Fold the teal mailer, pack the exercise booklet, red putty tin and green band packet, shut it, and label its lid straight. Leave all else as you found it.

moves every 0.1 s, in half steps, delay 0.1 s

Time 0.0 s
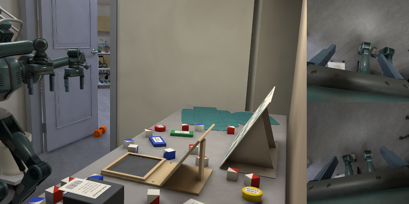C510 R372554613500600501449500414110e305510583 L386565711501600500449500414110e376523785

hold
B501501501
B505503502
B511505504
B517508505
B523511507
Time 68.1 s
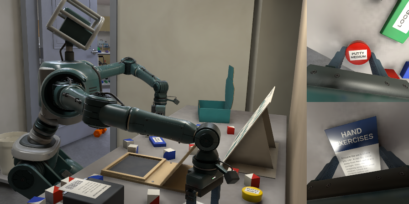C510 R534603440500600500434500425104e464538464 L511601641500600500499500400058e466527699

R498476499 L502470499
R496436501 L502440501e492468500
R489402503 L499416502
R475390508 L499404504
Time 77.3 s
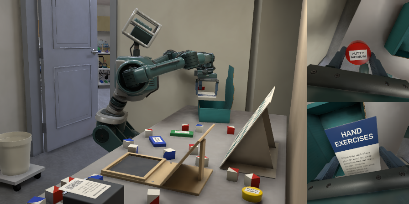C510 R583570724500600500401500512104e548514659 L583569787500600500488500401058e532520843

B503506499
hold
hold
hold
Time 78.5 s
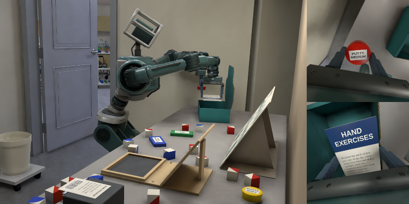C510 R592578719500600500401500512104e550520657 L585569788500600500487500401058e533520844

R500590500
R499588502
R499570502
R500550500
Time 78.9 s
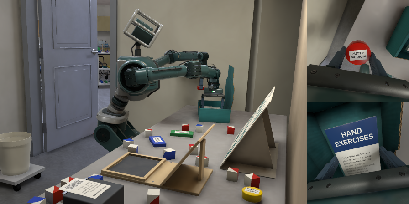C510 R592596719500600500401500513104e552529657 L585569788500600500487500401058e533520844

R500532500
R500520500500500500510
R500510500
hold
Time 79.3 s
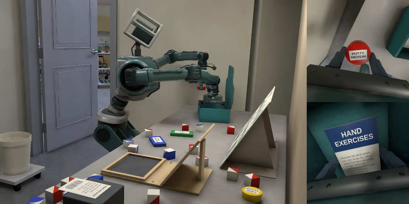C510 R592603719500600500401500513110e552532658 L585569788500600500487500401058e533520844

hold
hold
R501498498
R501494498
R500480500
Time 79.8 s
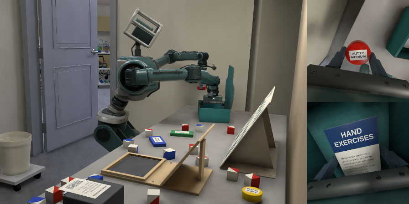C510 R592603719500600500401500513110e552531657 L585569788500600500487500401058e533520844

R500462500
R500434500
R500410500
R499394502
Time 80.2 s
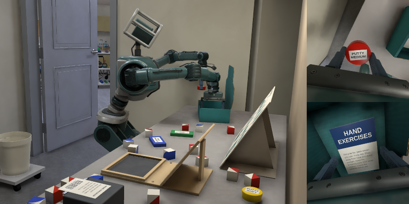C510 R592593719500600500401500513110e551525657 L585569788500600500487500401058e533520844

R495398495500500500460
R480424466e481452464
R464454434
R453482413
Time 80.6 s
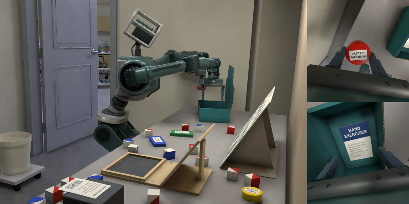C510 R590574714501600500401501513092e547516649 L585569788500600500487500401058e533520844

R451494406499500502500
R449500404
R449502404499498502500 L501500496
R449502404499490502500 L502498476
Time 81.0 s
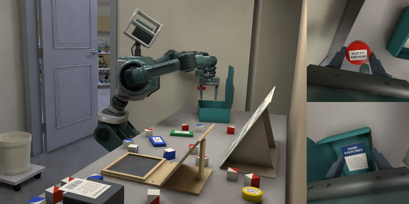C510 R579573695500600500401500512070e538515629 L585569788500600500487500401058e533520844

R449502404499480502500 L505498450
R449502405500464500500e431510419 L507500421
R449500405500450500500 L508500403
R449500405498442501500 L508498392
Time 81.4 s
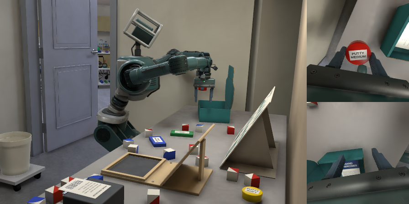C510 R568573675501600501400501493070e524518611 L586569776500600500487500401058e542517835

R451500406498442501500 L511500391e556474424
R449502404499442502500 L513504392e553476417
R449500404499442502500 L512508393e548482414
R449500405498440501500 L515520396501500498500
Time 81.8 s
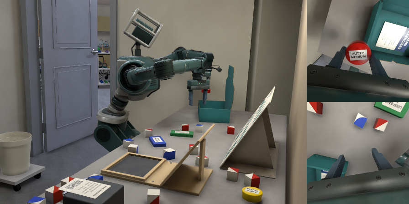C510 R558573655500600501412500453070e505524598 L588569753500600500487500401058e554512818

R449500405498440499500 L518530401
R449502405500440500500 L516530424
R450508408499440502500 L514526450
R456528418498440501500 L509514475
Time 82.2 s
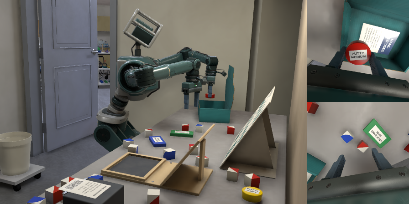C510 R547573636501600501439501421070e485532592 L591575735500600500487500401058e561514803

R463554430498442501500
R477580456498446499500
R491592481500452500500
R499582496499470502500
